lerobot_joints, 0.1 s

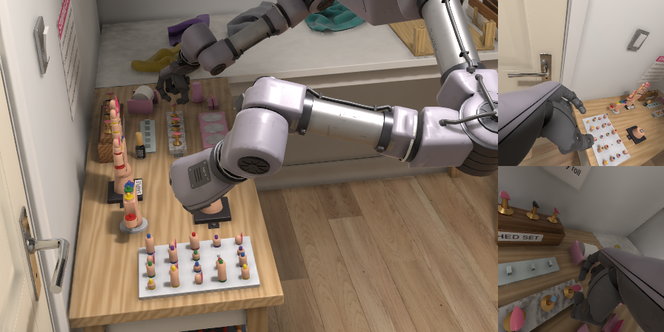R joints -26 42 92 1 -55 85, 308 -602 51, 0 0 -100, 46 -89 0, 11, tips 16 29 109, 22 65 110, 5 44 74, -11 40 66, -27 38 60. L joints 3 58 114 95 -67 23, 440 312 310, -29 -67 -69, -96 25 16, 24, tips 15 -20 125, 23 -73 125, 5 -43 74, -11 -40 66, -27 -38 59. Torso joints 617. Base. Camera 675 1431 949, -24 -85 -47, -96 29 -5
{"right_j1.pos": -25.7, "right_j2.pos": 42.5, "right_j3.pos": 91.8, "right_j4.pos": 0.8, "right_j5.pos": -55.2, "right_j6.pos": 84.8, "right_grip.pos": 11, "right_thumb_x.pos": 15.5, "right_thumb_y.pos": 28.6, "right_thumb_z.pos": 108.6, "right_index_x.pos": 22.5, "right_index_y.pos": 64.6, "right_index_z.pos": 109.6, "right_middle_x.pos": 5.0, "right_middle_y.pos": 43.6, "right_middle_z.pos": 74.5, "right_ring_x.pos": -11.3, "right_ring_y.pos": 40.3, "right_ring_z.pos": 66.3, "right_little_x.pos": -27.0, "right_little_y.pos": 37.6, "right_little_z.pos": 59.6, "left_j1.pos": 2.6, "left_j2.pos": 58.2, "left_j3.pos": 113.8, "left_j4.pos": 95.4, "left_j5.pos": -67.4, "left_j6.pos": 23.0, "left_grip.pos": 25, "left_thumb_x.pos": 14.8, "left_thumb_y.pos": -19.6, "left_thumb_z.pos": 124.8, "left_index_x.pos": 22.8, "left_index_y.pos": -72.7, "left_index_z.pos": 125.2, "left_middle_x.pos": 5.0, "left_middle_y.pos": -43.4, "left_middle_z.pos": 74.4, "left_ring_x.pos": -11.3, "left_ring_y.pos": -40.4, "left_ring_z.pos": 66.0, "left_little_x.pos": -27.1, "left_little_y.pos": -38.0, "left_little_z.pos": 59.5, "t1.pos": 616.6, "forward.pos": 0.0, "left.pos": 0.0, "turn_left.pos": 0.0}

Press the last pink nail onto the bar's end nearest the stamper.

{"right_j1.pos": -28.8, "right_j2.pos": 45.3, "right_j3.pos": 91.6, "right_j4.pos": 2.9, "right_j5.pos": -46.8, "right_j6.pos": 78.9, "right_grip.pos": 11, "right_thumb_x.pos": 14.8, "right_thumb_y.pos": 28.2, "right_thumb_z.pos": 108.2, "right_index_x.pos": 22.5, "right_index_y.pos": 65.1, "right_index_z.pos": 109.4, "right_middle_x.pos": 5.0, "right_middle_y.pos": 43.5, "right_middle_z.pos": 75.2, "right_ring_x.pos": -11.3, "right_ring_y.pos": 40.9, "right_ring_z.pos": 66.2, "right_little_x.pos": -26.9, "right_little_y.pos": 38.1, "right_little_z.pos": 59.4, "left_j1.pos": 2.6, "left_j2.pos": 58.2, "left_j3.pos": 113.9, "left_j4.pos": 95.3, "left_j5.pos": -67.3, "left_j6.pos": 23.0, "left_grip.pos": 24, "left_thumb_x.pos": 14.5, "left_thumb_y.pos": -19.4, "left_thumb_z.pos": 124.4, "left_index_x.pos": 22.6, "left_index_y.pos": -72.7, "left_index_z.pos": 125.2, "left_middle_x.pos": 5.0, "left_middle_y.pos": -43.4, "left_middle_z.pos": 73.8, "left_ring_x.pos": -11.3, "left_ring_y.pos": -40.2, "left_ring_z.pos": 65.6, "left_little_x.pos": -26.9, "left_little_y.pos": -38.0, "left_little_z.pos": 59.5, "t1.pos": 616.6, "forward.pos": 0.1, "left.pos": 0.0, "turn_left.pos": 0.0}
